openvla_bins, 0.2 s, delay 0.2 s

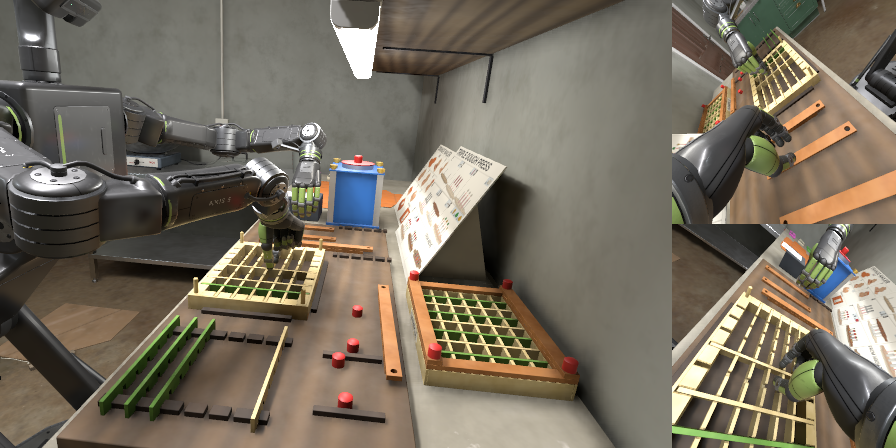R -130 76 850, -11 93 35, 23 -32 92, 6, tips 15 32 124, 15 62 125, 7 43 69, -10 41 61, -22 40 56. L -101 -36 1140, -7 96 28, 7 -27 96, 17, tips 15 -31 124, 21 -63 126, 5 -63 126, -13 -63 121, -27 -66 109. Base. Camera 1232, 7 -96 -28

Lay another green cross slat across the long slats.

118 137 91 122 172 141 20 128 127 129 128 128 128 128 128 129 128 128 129 128 128 129 128 128 127 128 128 128 45 128 128 128 128 128 128 128 128 128 128 128 128 128 128 128 128 128 128
